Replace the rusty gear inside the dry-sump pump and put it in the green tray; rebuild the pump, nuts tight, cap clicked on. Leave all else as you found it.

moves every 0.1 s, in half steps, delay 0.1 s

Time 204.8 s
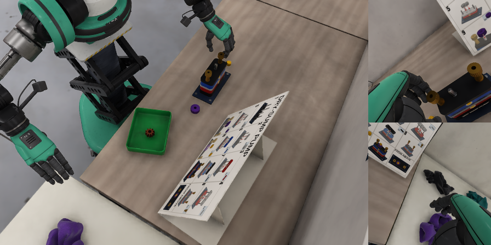C559 R415704336500600500573500432096t515488623i521606624m504606625r487607622l472604602e344706394 L535722452503600498413504549041t515477624i521421626m503422626r487428622l473426609e533685548

L473500444i501512499
L496500455i500503500m501512498
L527500492i500499500m500505499r502509499e500496504
L549500534m500501500r501505499
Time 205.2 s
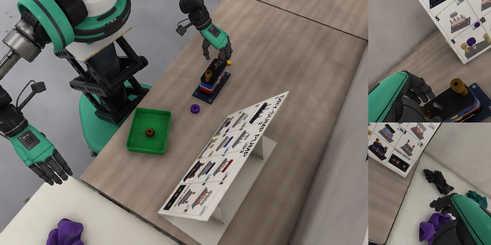C559 R413704336500600500573500432096t515488623i521606624m504606625r487607622l472604602e344706394 L533722444503600499414503551032t515478624i521431625m504430625r487428622l473426609e534685540

L549500570m500498500r500501500
L529500579
L496498553r500499500
L471498514
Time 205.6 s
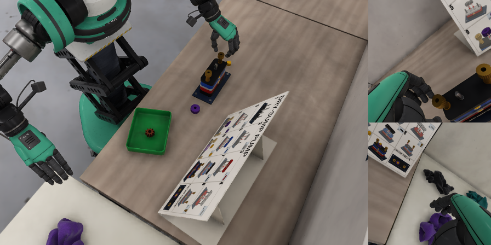C559 R414704336500600500573500432096t515488623i521606624m504606625r487607622l472604602e344706394 L540722457503600498414503551034t515477624i521429625m504429625r488429622l473426609e531686555

L459500479
L463500460
L460500444i501504500
L458500436i504509500e515492433
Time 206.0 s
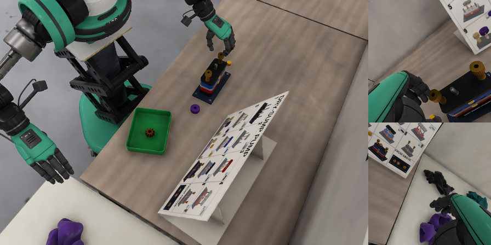C559 R415703337500600500573500432096t515488623i521606624m504606625r487607622l472604602e344706394 L535722454503600499412504548040t515477624i516418626m503428625r488429621l473426609e533685548

L470500432i505514499
L486500438i504515499m503505500
L515500484496508497500i501504500m503511499
L534500530495506494500i500498500m501504500
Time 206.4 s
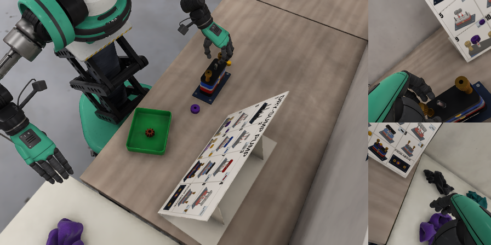C559 R413704336500600500573500432096t515488623i521606624m504606625r487607622l472604602e343706394 L534722445504600498414504550032t515478624i522433625m503429625r487427622l473426609e534685541

L535500545495502494500m501500500
Li500497500
Lm500499500
L501500497
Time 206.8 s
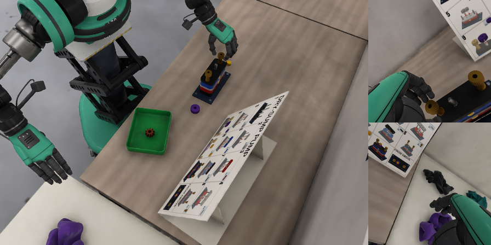C559 R414704336500600500573500432096t515488623i521606624m504606625r487607622l472604602e344706394 L538722451506600496414508551034t515477624i521429625m504429625r488428621l473426609e533686549

L501500497
Lt500495500i500505500m500505500r500505500l500505500
hold
Lt500495500i500505500m500505500r500505500
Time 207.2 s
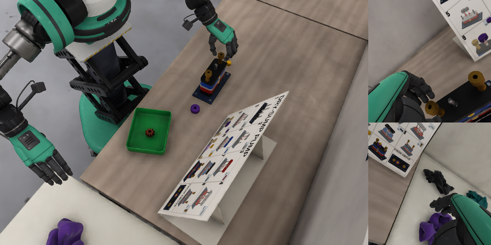C559 R414704336500600500573500432096t515488623i521606624m504606625r487607622l472604602e344706394 L539722450506600496414508551027t515474625i521433625m504432626r488432621l473430609e533686549

Lt500495500i500505500m500505500r500505500l500505500
L499500498500498500500t500496500i500505500m500505500r500505500l500505500
Lt500496500i500505500m500505500r500505500l500505500
L498500501500512500500t500499500i500501500m500501500r500506500l500506500
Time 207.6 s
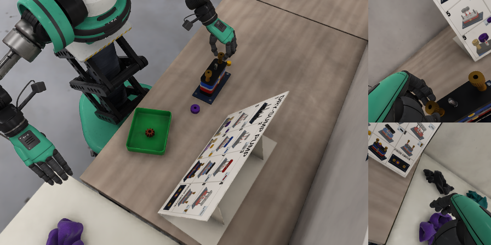C559 R414704336500600500573500432096t515488623i521606624m504606625r487607622l472604602e344706394 L539722450506600496414508550019t515471625i521437626m504437626r488438621l473435609e533686548

L499500503500536500500t501489496i499505498m500503498
L499500503500554500500t502478492i499510496m500505497
L499500503498560501500t502472489i499515495m500508497
L501498502498560501500t500475490i499516494
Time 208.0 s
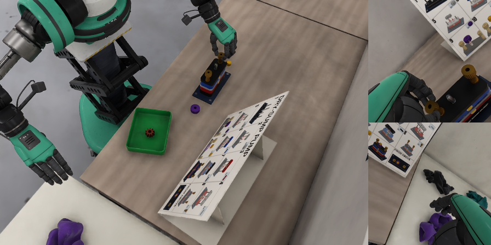C559 R414704336500600500573500432096t515488623i521606624m504606625r487607622l472604602e344706394 L538722451505600495433507574016t518467624i521437625m503437625r488442621l472440609e530687556

L501498502499560503500t498479492i499515495l500501500
L502498499501554502500t495484494i500513496m501506498
L500498500500538500500t494481493i500515495m501506497e494492512
L498500501500486500500t492479492i500516495e502502495
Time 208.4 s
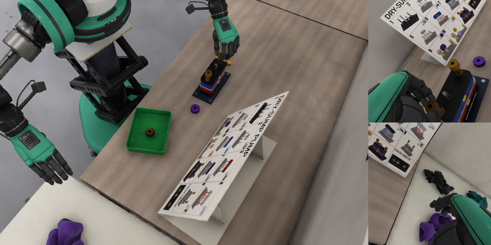C559 R414704336500600500573500432096t515488623i521606624m504606625r487607622l472604602e344706394 L539722451502600494463507592014t523467623i521437625m503440625r488442621l472441609e529687561

Lt490479492m501504498
Lt489480492
hold
hold
L500500500500502500500t494488496i500509497m501504499
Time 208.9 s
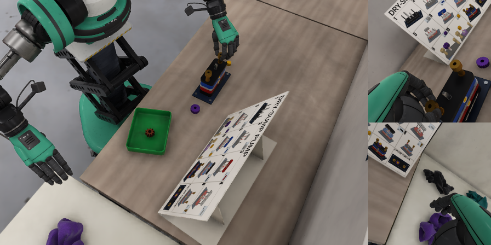C559 R414704336500600500573500432096t515488623i521606624m504606625r487607622l472604602e344706394 L539722451503600494452507587014t521467624i521437626m503438625r488442621l472441609e529688560

Lt499498500i500502500m500501500
L500498500t500501500i500499500m500499500r500499500l500499500
L500496500t500501500i500499500m500498500r500498500l500498500
L497482499t499502500i500498500m500497500r500497500l500497500
L497462499500500500500t499502500i500498500m500497500r500497500l500497500
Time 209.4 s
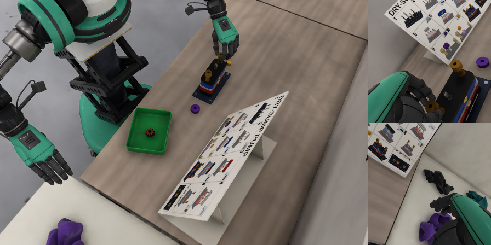C559 R414704336500600500573500432096t515488623i521606624m504606625r487607622l472604602e344706394 L539722451503600494452507588018t522469624i521434626m503437625r488441621l472440609e529687560

L497440493499494498500t497508500i500494500m500492500r500490500l500491500
L493432486500490500500t496513500i500489499m500488500r500487500l501487500
L481442465500486500500t495517500i500485499m501484500r500484500l500484500e517476448
L469462444502484499500t496515500i500487499m501486500r500487500l500485500e521474424
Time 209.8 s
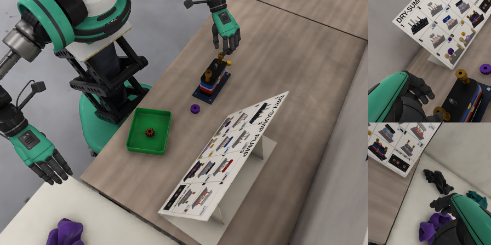C559 R414704336500600500573500432096t515488623i521606624m504606625r487607622l472604602e344706394 L537710449503600493448507585037t519478624i521426626m503427625r488430622l473429609e531684554

L457492423502480499500i500492500r500488500l500490500
L450516413500478500500
L449538411500476500500m500499500l500496500
L452550417500476500500
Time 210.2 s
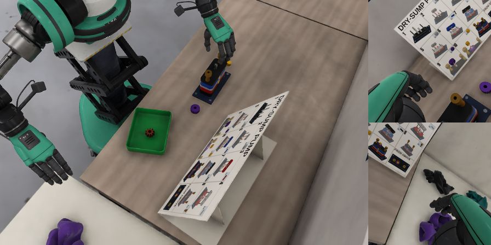C559 R414704336500600500573500432096t515488623i521606624m504606625r487607622l472604602e344706394 L529710434504600495437507577060t516490624i521416625m504416625r488416622l473416610e534682534

L454562422500478500500e494510394
L457570428499478498500e489512406
L461580437499478498500
L465586446499476498500
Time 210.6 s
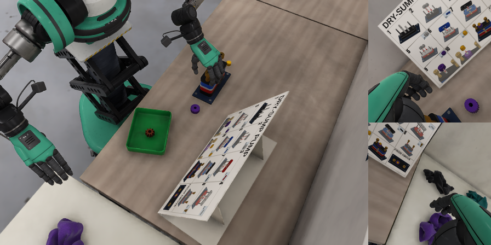C559 R414704336500600500573500432096t515488623i521606624m504606625r487607622l472604602e344706394 L520723418505600496425506566060t515491624i521416625m504416625r488415622l472413610e532685514

L474592459500478500500
L484588470500480500500
L490572485500484500500e487528468
L495550494500490500500
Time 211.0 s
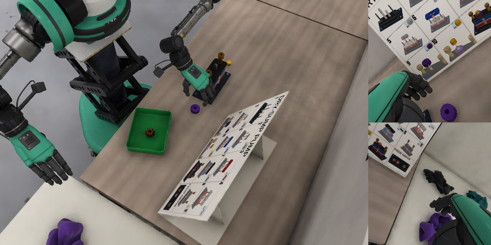C559 R414704336500600500573500432096t515488623i521606624m504606625r487607622l472604602e344706394 L515741410505600497416506554060t515491624i521416625m504416625r488415622l472413610e528693503

L497526499
L500510500500498500500
hold
L501498502
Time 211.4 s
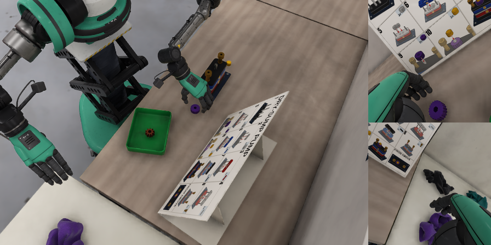C559 R414704336500600500573500432096t515488623i521606624m504606625r487607622l472604602e344706394 L515746410505600497414506551060t515491624i521416625m504416625r488415622l472413610e528694502

hold
L501504502498498501500t500494500i500505500m500505500r500505500l500504500
L500512500498494501500
L501520502498492501500t500494500i500505500m500505500r500505500
L500518500t500496500i500505500m500505500r500505500l500503500
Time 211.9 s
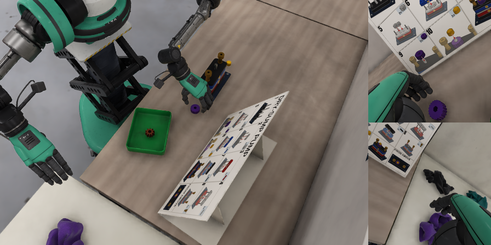C559 R414704336500600500573500432096t515488623i521606624m504606625r487607622l472604602e344706394 L515747410505600497413506549051t516486624i521420625m504420625r488420622l472417610e528695501

L500514500500498500500t499496500i500505500m500505500r500505500l500503500
L500508500i500505500m500505500r500505500l500503500
Lt500496500i500505500m500505500r500505500l500503500
Lt500496500i500505500m500505500r500505500l500503500
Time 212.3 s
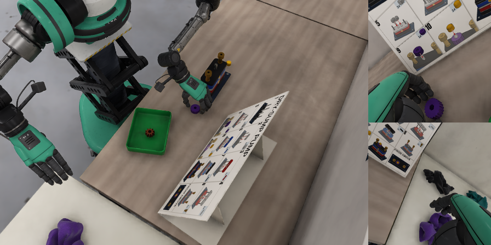C559 R414704336500600500573500432096t515488623i521606624m504606625r487607622l472604602e344706394 L515750410505600497412506548042t515482624i521426625m504425625r488425622l472420610e527696501

Lt500496500i500505500m500505500r500505500l500503500
Lt500496500i500505500m500505500r500505500l500503500
Lt500496500i500505500m500505500r500505500l500504500
Lt500499500i500501500m500505500r500505500
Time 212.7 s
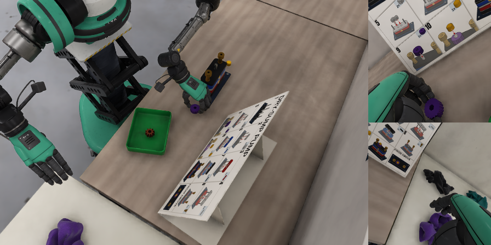C559 R414704336500600500573500432096t515488623i521606624m504606625r487607622l472604602e344706394 L515750410505600497412506548032t515478624i521431626m504432625r488431622l472424610e527696501

Lt500501500m500505500r500505500l500504500
Lt500497499i500503499m500501499r500505500l500506500
Lt501489498i500506499m500501499l500510500
Lt501485497i500508498m500501499
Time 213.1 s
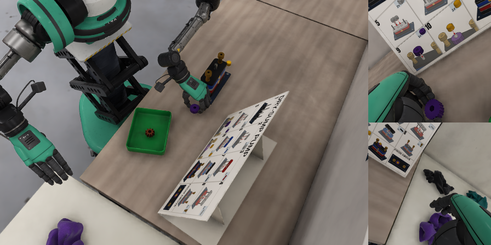C559 R414704336500600500573500432096t515488623i521606624m504606625r487607622l472604602e344706394 L515750410505600497412506548031t515479624i521432625m504434625r488437622l472430610e527696501

Lm500502499
Lm500504499
hold
Lt501489498
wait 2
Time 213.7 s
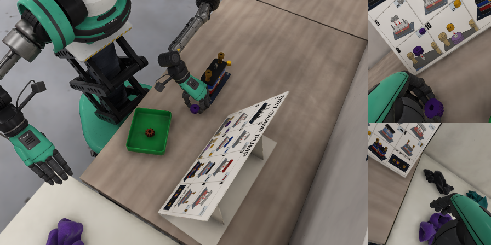C559 R414704336500600500573500432096t515488623i521606624m504606625r487607622l472604602e344706394 L515750410505600497412506548029t515477624i521432625m504434625r488439622l472437610e527696501

L499498498
hold
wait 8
L500482500
L501460502500502500500
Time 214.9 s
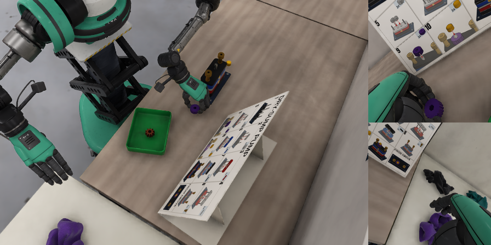C559 R414704336500600500573500432096t515488623i521606624m504606625r487607622l472604602e344706394 L515750410505600497412506548029t515477624i521432625m504434625r488439622l472437610e527696501

L501432502500508500500e507466510
L503414505500516500500e511456519
L508398512500522500500t501487497i500508498e515452533
L513396523500526500500t501485497i499509498e517456545
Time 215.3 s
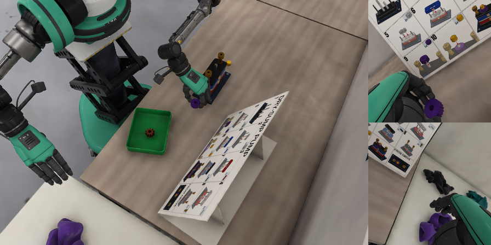C559 R414704336500600500573500432096t515488623i521606624m504606625r487607622l472604602e344706394 L515736410505600496416506554029t515477624i521432625m504434625r488439622l472437610e529688505

L521398534500528500500t501484496i499510497m501504498
L527408547500530500500t501483496m501505498
L537424564500530500500i500511497
L545442576500528500500
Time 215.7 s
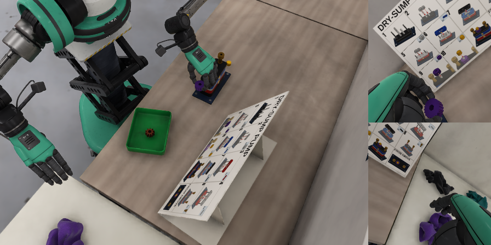C559 R414704336500600500573500432096t515488623i521606624m504606625r487607622l472604602e344706394 L519716418504600495428507570028t515476624i521432625m504434625r488439622l472437610e533682519

L550468587500528500500
L552492591501528502500e499508620
L547522584501528502500e491516617
L540540570501526502500e485520600
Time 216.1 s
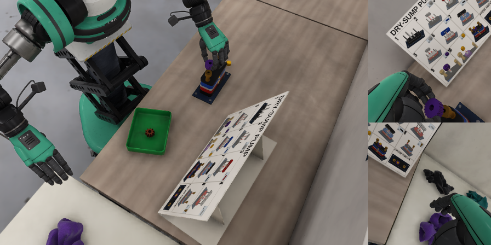C559 R414704336500600500573500432096t515488623i521606624m504606625r487607622l472604602e344706394 L529711435503600494443507582028t515476624i521432625m504434625r488439622l472437610e534684542

L525548543500520500500
L513540523500514500500
L503524507
L501508502
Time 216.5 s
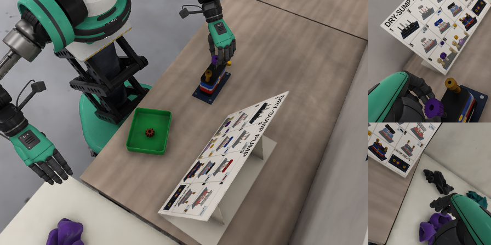C559 R414704336500600500573500432096t515488623i521606624m504606625r487607622l472604602e344706394 L534720443503600494455507589028t515476624i521432625m504434625r488439622l472437610e532687552

hold
hold
L500500500500498500500
L500500500500494500500
L500502500500494500500
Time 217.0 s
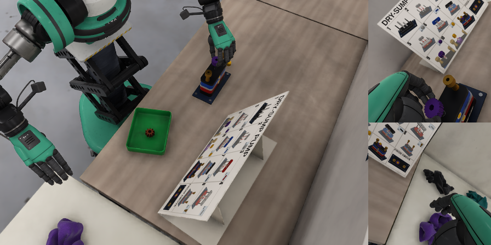C559 R414704336500600500573500432096t515488623i521606624m504606625r487607622l472604602e344706394 L534720443503600494454507589028t515476624i521432625m504434625r488439622l472437610e532687552

L500506500
L499510503
L499512503
L500512500
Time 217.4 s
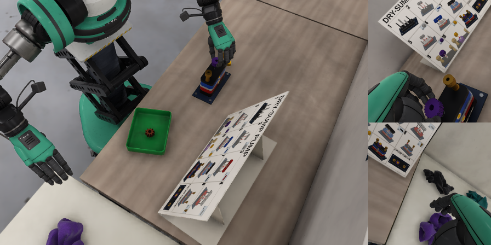C559 R414704336500600500573500432096t515488623i521606624m504606625r487607622l472604602e344706394 L534722443503600494452507587028t515476624i521432625m504434625r488439622l472437610e532688552

L500512500
L498512501
L498510501
L498510501
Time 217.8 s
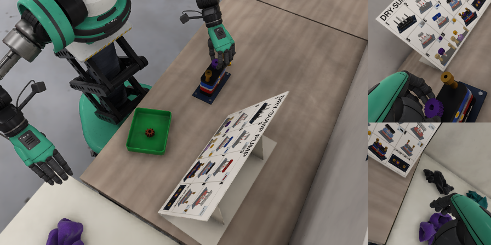C559 R414704336500600500573500432096t515488623i521606624m504606625r487607622l472604602e344706394 L534724443503600494452507587028t515476624i521432625m504434625r488439622l472437610e532689552

L498512501t503484496
L498512501
L498512501
L498512501
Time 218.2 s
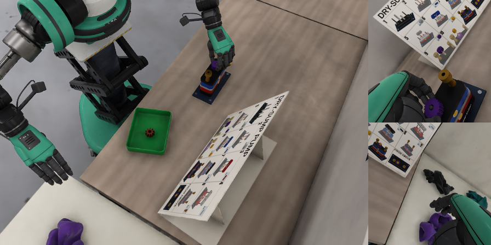C559 R414704336500600500573500432096t515488623i521606624m504606625r487607622l472604602e344706394 L534727443503600494452507587028t515476624i521432625m504434625r488439622l472437610e532689552

L498510501
L498506501
hold
L498498501
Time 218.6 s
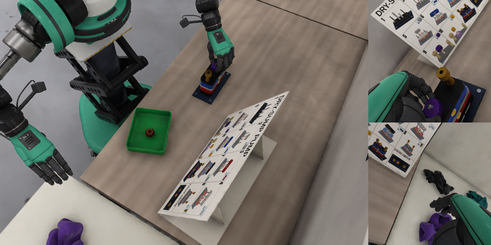C559 R414704336500600500573500432096t515488623i521606624m504606625r487607622l472604602e344706394 L534728443503600494452507587028t515476624i522432625m504434625r488439622l472437610e532690552

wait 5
Lt501492499i499506499m500503499
Lt500499500i500500501m500501500
Lt500501500i500499500m500499500r500499500l500499500
L500496500t500502500i500499500m500498500r500498500l500498500
L500486500i500498499m500498499r500497500l500497500
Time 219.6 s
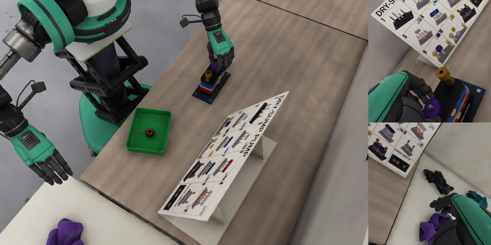C559 R414704336500600500573500432096t515488623i521606624m504606625r487607622l472604602e344706394 L534728443503600494452507588031t515477624i521430626m504432626r488438622l472436610e532690552

L500472500t500503500i500498500m500497500r500496500l500496500
L500456500t500508500i500492500m500491500r500489500l501489500
L500450500t500513500i500487500m500486500r500484500l499481500
L500454500t500516500i500483500m500483500r500479500l500478499
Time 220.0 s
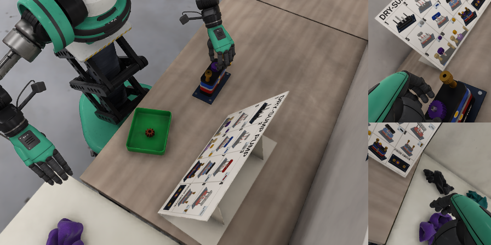C559 R414704336500600500573500432096t515488623i521606624m504606625r487607622l472604602e344706394 L534722443503600494452507587042t515482624i521425626m504426625r488430622l473428610e532688552

L500466500t500518500i500482500m500482500r500483501l500480497
L500482500t500518500i500482500m500482500r500479500l501484495
Lt500517499i500484499m500482500r500482500l501489495
Lt500511498i500489498l500492496
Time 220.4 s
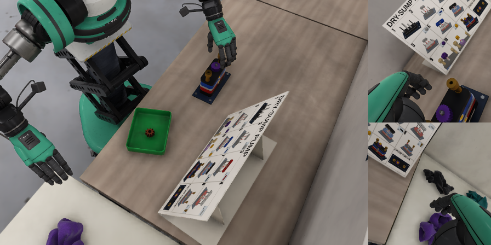C559 R414704336500600500573500432096t515488623i521606624m504606625r487607622l472604602e344706394 L534716443503600494452507588087t515504625i522402626m504403626r488405623l472404606e532687551

Lr500491499l499493496
hold
Lm500499500
Li499500500m500501500
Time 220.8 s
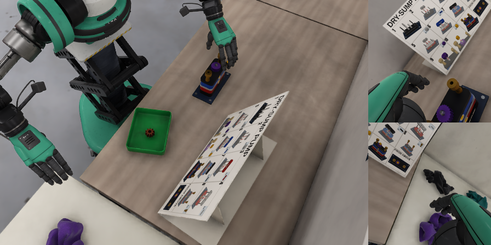C559 R414704336500600500573500432096t515488623i521606624m504606625r487607622l472604602e344706394 L534716443503600494452507588096t515512623i522394624m504394626r488393622l472398603e532687551

Li498500500m500515500r500508501l500499500
Li496500500m500545486r500538497l501519506
Li495500499m501557462r502563471l505550497
Lm502543454r502555450l507562471
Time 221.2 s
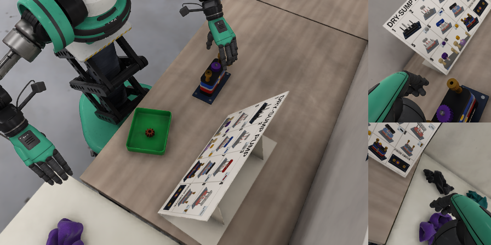C559 R414704336500600500573500432096t515488623i521606624m504606625r487607622l472604602e344706394 L534716443503600494452507588081t515512623i518394624m504437612r487432617l474419609e532687551

Li497500500m502519467r503529453l505542454
Li499500500
Lm501502493l500500481
Lr500500495
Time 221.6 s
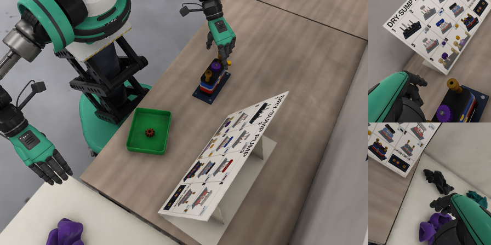C559 R414704336500600500573500432096t515488623i521606624m504606625r487607622l472604602e344706394 L534716443503600494452507588072t515512623i515395624m506456578r490460571l478461564e532687551

Lm500500496r500499495l500500496
hold
L505496506500496500500t500489502i500512502
L514494520500492500500t500483502i500517502
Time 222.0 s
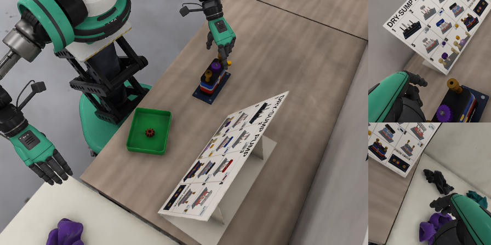C559 R414704336500600500573500432096t515488623i521606624m504606625r487607622l472604602e344706394 L534716443503600494451506587069t515510623i515397624m506456574r490460566l478461560e532687551

L527498538501484502500t500483501i500516501
L538510557503476501500t500488500i500512500
L546528569503470501500t500489500i500512500
L548546573503468501500i500505500
